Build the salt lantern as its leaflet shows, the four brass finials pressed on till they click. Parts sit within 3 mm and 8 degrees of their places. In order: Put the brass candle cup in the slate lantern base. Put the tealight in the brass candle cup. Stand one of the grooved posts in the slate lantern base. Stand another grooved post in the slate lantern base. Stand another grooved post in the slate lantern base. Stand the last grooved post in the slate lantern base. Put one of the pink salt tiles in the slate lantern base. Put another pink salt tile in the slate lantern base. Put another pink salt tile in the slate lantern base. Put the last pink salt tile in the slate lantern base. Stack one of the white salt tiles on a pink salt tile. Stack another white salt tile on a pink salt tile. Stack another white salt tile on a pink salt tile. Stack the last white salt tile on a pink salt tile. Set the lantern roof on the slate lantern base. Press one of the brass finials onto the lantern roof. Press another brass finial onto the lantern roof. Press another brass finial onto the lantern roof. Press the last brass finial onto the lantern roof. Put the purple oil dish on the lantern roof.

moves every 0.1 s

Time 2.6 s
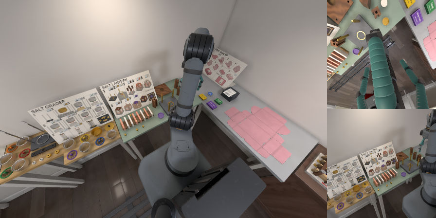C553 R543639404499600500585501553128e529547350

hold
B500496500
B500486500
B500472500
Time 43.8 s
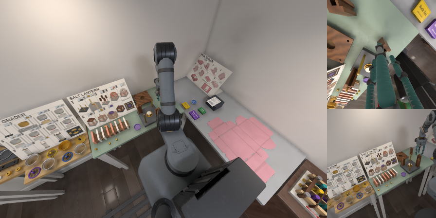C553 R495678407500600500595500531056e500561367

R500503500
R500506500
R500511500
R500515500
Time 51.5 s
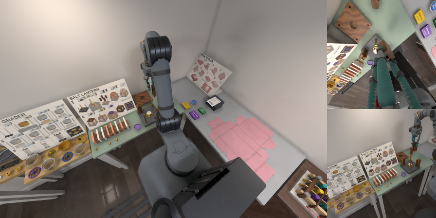C553 R475643404499600500587501549038e494549351

R473495496500497500500
R481506497
R490510499
R497509500
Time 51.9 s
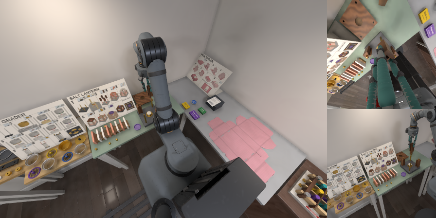C553 R468645403500600500586500551038e489550351

R500505500
hold
hold
hold
hold
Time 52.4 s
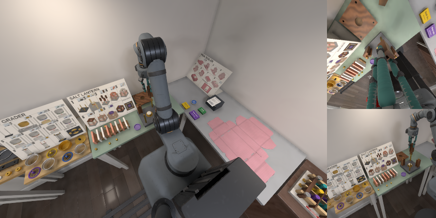C553 R468646403499600500586501551038e489551351

R500503500499499500500
R500507499
R500511499
R500513499
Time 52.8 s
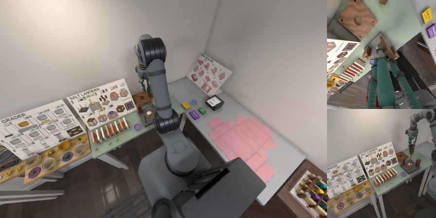C553 R468649402499600499585501552038e488551352

R500513499
R500512500500500501500
R500513500
R500515500
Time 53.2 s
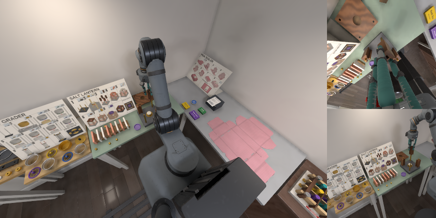C553 R468655402499600499585502552038e488553354

R499518500
R499520500
R499525499
R499528499
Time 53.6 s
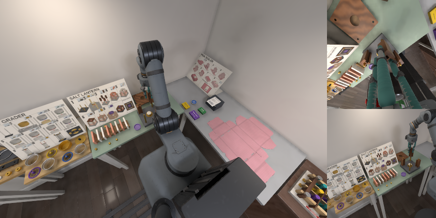C553 R468665402499600499585501552038e486555357

R499530499
R499529499
R499525499
R499521499
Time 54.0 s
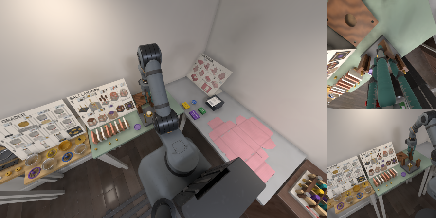C553 R468676402499600499586501552038e484560363

R499516499
R498513499500499500500
R498508499
R498505499
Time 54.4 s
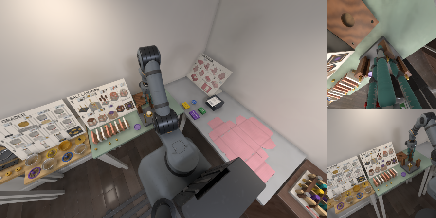C553 R468681402499600499585501552038e483564365

hold
R498501499
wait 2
R498500499500500500515
hold
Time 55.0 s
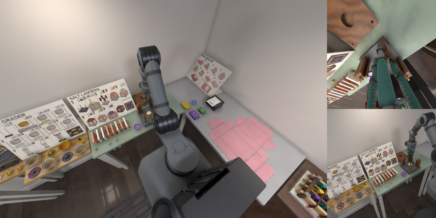C553 R468682402499600499585501552040e482564365

hold
hold
hold
hold
